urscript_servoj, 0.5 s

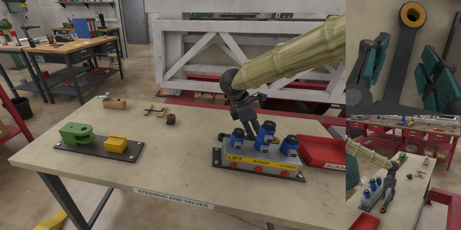R joints 141 3 42 102 120 74 137, 706 -14 928, 17 -48 -86, -94 -35 0, 49. Torso joints 455. Camera 130 41 1324, 75 38 -54, 46 -89 0
servoj([2.4533, 0.0593, 0.7357, 1.7824, 2.0918, 1.2956, 2.3895])
rq_move(144)
set_torso([0.455])

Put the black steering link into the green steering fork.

servoj([2.4450, 0.0554, 0.7315, 1.7873, 2.0859, 1.2833, 2.3991])
